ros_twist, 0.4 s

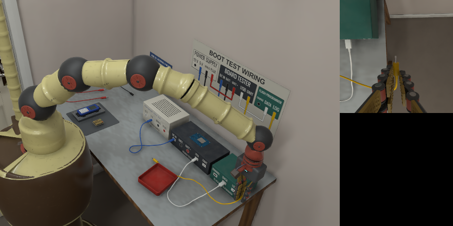R 616 -517 143, 1 -1 -100, 21 -98 1, 10. Base. Camera -39 -1039 1065, 42 69 -59, 88 -47 8

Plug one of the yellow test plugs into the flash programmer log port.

twist: {linear: {x: -0.003, y: 0.007, z: -0.034}, angular: {x: 0.00, y: 0.00, z: 0.00}}
gripper: {position: 0.000}
cmd_vel: {linear: {x: 0.000, y: 0.000}, angular: {z: 0.000}}
